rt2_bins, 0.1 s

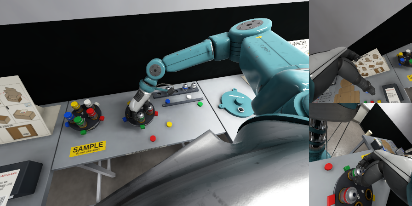R 374 -128 118, 0 -1 -100, -15 99 -1, 24, tips 15 26 124, 23 66 125, 6 65 125. L 446 351 529, 0 0 -100, -100 0 0, 96, tips 15 12 123, 21 -106 124, 4 -106 125. Base. Head -31 54. Camera 104 -38 590, 51 -31 -81, -52 -85 0

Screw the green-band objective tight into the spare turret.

0 128 128 128 130 128 102 230 128 128 128 128 128 128 128 128 128 128 128 128 128 128 128 0 128 128 128 128 128 128 128 128 128 128 128 128 128 128
